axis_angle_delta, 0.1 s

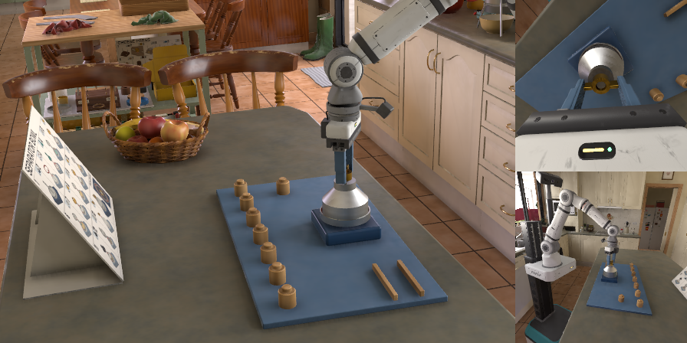R 558 102 1047, 0 0 -100, 19 98 0, 53. Base. Camera 490 1556 1646, 16 -91 -38, -99 -15 -5

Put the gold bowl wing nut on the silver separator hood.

position: 0.0 0.0 0.0; rotation: 0.00 0.00 -1.00 28.5; gripper: 4.3
